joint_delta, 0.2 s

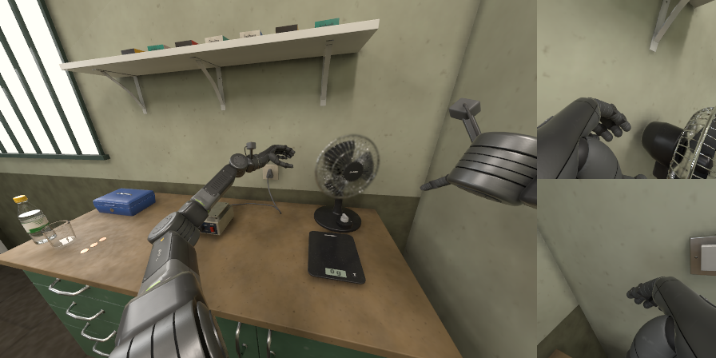R joints 120 -4 -94 71 -126 71 -43, 603 175 333, 54 59 -60, 80 -59 13, 96, tips 15 -12 123, 21 106 124, 4 106 125, -13 107 122, -28 104 102. L joints 10 79 21 71 121 -33 5, 518 647 304, 80 -49 -36, -60 -62 -50, 58, tips 15 -10 124, 21 -83 125, 4 -84 125, -12 -84 122, -28 -86 109. Torso joints 278. Camera 69 84 506, 48 80 -37, 85 -53 -4

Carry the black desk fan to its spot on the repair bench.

R433511504499378454577500t500500500 L545459398500507629526501t500501500r500500500l500500499
